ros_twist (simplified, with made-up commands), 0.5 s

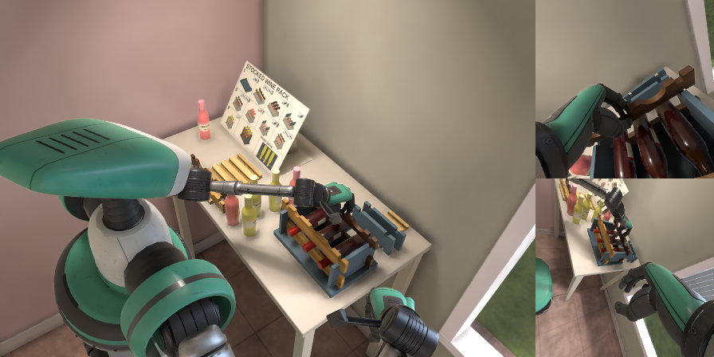R 327 -391 318, 0 0 -100, 71 70 1, 25, tips 15 27 124, 24 67 125, 6 67 125, -10 40 66, -22 39 59. L 594 -43 144, 24 0 -97, -97 2 -24, 6, tips 15 -37 124, 23 -58 125, 6 -58 125, -10 -40 59, -20 -38 54. Base. Camera -63 -580 1093, 41 58 -70, 82 -58 1

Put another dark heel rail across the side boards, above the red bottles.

right_twist: {linear: {x: 0.000, y: 0.000, z: 0.000}, angular: {x: 0.00, y: 0.00, z: 0.00}}
right_gripper: {position: 0.025}
right_thumb: {thumb_x: 0.000, thumb_y: 0.000, thumb_z: 0.000}
right_index: {index_x: 0.000, index_y: 0.000, index_z: 0.000}
right_middle: {middle_x: 0.000, middle_y: 0.000, middle_z: 0.000}
right_ring: {ring_x: 0.000, ring_y: 0.000, ring_z: 0.000}
right_little: {little_x: 0.000, little_y: 0.000, little_z: 0.000}
left_twist: {linear: {x: -0.004, y: -0.001, z: -0.009}, angular: {x: -0.01, y: 0.02, z: 0.03}}
left_gripper: {position: 0.000}
left_thumb: {thumb_x: 0.000, thumb_y: 0.000, thumb_z: 0.000}
left_index: {index_x: 0.000, index_y: 0.000, index_z: 0.000}
left_middle: {middle_x: 0.000, middle_y: 0.000, middle_z: 0.000}
left_ring: {ring_x: 0.000, ring_y: 0.000, ring_z: 0.000}
left_little: {little_x: 0.000, little_y: 0.000, little_z: 0.000}
cmd_vel: {linear: {x: 0.000, y: 0.000}, angular: {z: 0.000}}
